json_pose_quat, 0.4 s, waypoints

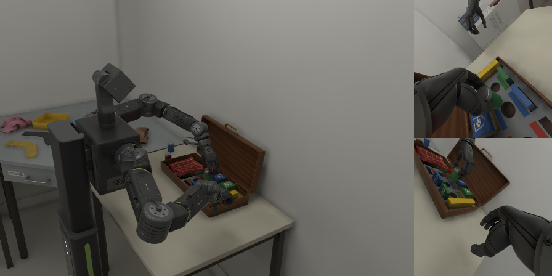R 372 -316 147, 19 9 -98, 89 41 21, 43, tips 12 12 104, 18 67 105, 3 68 105, -11 68 102, -24 69 92. L 501 -28 128, 0 0 -100, 1 100 0, 29, tips 12 -20 104, 18 -62 105, 3 -63 105, -10 -57 102, -23 -59 92. Base. Camera -394 -1358 1048, 50 75 -42, 84 -55 2
{"right": {"position": [0.372, -0.316, 0.147], "rotation": [0.057, 0.536, 0.838, 0.088], "gripper": 0.043, "thumb": [0.012, 0.012, 0.104], "index": [0.018, 0.067, 0.105], "middle": [0.003, 0.068, 0.105], "ring": [-0.011, 0.068, 0.102], "little": [-0.024, 0.069, 0.092]}, "left": {"position": [0.501, -0.028, 0.128], "rotation": [0.000, -0.006, -1.000, 0.000], "gripper": 0.029, "thumb": [0.012, -0.020, 0.104], "index": [0.018, -0.062, 0.105], "middle": [0.003, -0.063, 0.105], "ring": [-0.010, -0.057, 0.102], "little": [-0.023, -0.059, 0.092]}, "base": [0.000, 0.000, 0.000]}

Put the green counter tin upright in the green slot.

{"right": {"position": [0.371, -0.316, 0.147], "gripper": 0.044, "index": [0.017, 0.067, 0.105], "ring": [-0.011, 0.067, 0.102]}, "left": {"position": [0.494, -0.093, 0.122], "rotation": [-0.003, -0.059, -0.998, 0.002], "gripper": 0.014, "thumb": [0.014, -0.037, 0.100], "index": [0.017, -0.051, 0.103], "middle": [0.004, -0.057, 0.104]}}
